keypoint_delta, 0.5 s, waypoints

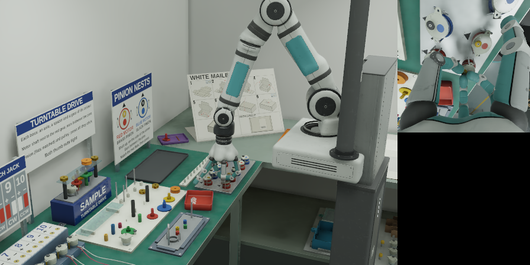R 93 847 1776, 0 100 0, 56 0 -83, 11, tips 0 -13 131, 95 -31 142, 9 11 131, -8 11 131, -101 -33 140. Camera 885, 0 35 94, 100 0 0

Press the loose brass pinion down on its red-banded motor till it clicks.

R465480484501499507497499495t500498500i517494488m501502501r499501501l488496490
